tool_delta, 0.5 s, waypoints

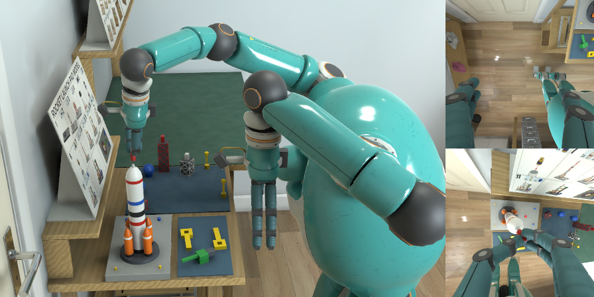R -209 622 1251, -11 97 22, -17 -23 96, 0, tips 0 -2 143, 12 11 145, -12 18 147. L 67 573 886, 0 100 0, -1 0 100, 126, tips 0 75 145, 12 -74 147, -12 -74 147. Base. Camera 941, 0 44 90, 100 0 0

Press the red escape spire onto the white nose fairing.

R501499505502504502500t500508496i500488495m500501500 L500501500 B500500500
